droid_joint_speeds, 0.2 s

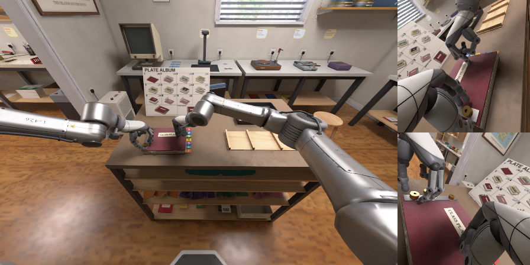R joints 72 31 -64 86 -118 51 -146, 635 109 43, 0 18 -98, 76 63 12, 0, tips 22 48 87, 18 54 135, 7 47 80, -11 44 72. L joints 99 81 -123 127 56 -21 43, 572 260 54, -1 1 -100, -73 68 1, 34, tips 15 -26 134, 26 -76 135, 7 -76 135, -11 -43 71. Torso joints 691. Base. Head 0 42. Camera 138 2 517, 74 0 -67, 0 -100 0

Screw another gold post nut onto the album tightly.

[0.00, 0.00, 0.00, 0.00, 0.00, 0.00, 0.00, 1.00, 0.000, 0.000, 0.000, 0.000, 0.000, 0.000, 0.000, 0.000, 0.000, 0.000, 0.000, 0.000, -0.81, 0.08, 0.88, 0.29, -1.27, -1.25, 2.16, 0.67, 0.000, 0.000, 0.000, 0.000, 0.000, 0.000, 0.000, 0.000, 0.000, 0.000, 0.000, 0.000, 0.000, 0.000, 0.000, 0.00, 0.00, 0.00]
